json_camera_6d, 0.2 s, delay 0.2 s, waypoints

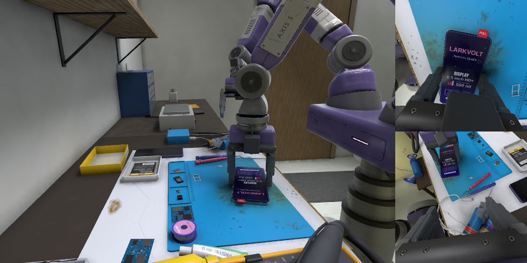R 130 -58 764, -11 90 -42, -98 -3 19, 94. L 121 109 562, 3 96 28, -98 -3 19, 74. Camera 284, -2 -96 -28
{"right": {"position": [0.130, -0.058, 0.764], "rotation": [-0.155, -0.436, -0.887, -0.982, -0.031, 0.187], "gripper": 0.094}, "left": {"position": [0.121, 0.109, 0.562], "rotation": [-0.191, 0.279, -0.941, -0.981, -0.026, 0.192], "gripper": 0.074}}

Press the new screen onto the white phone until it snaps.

{"right": {"position": [0.129, -0.057, 0.764], "rotation": [-0.150, -0.432, -0.889, -0.983, -0.032, 0.181], "gripper": 0.094}, "left": {"position": [0.122, 0.110, 0.565], "rotation": [-0.200, 0.277, -0.940, -0.979, -0.030, 0.200], "gripper": 0.064}}
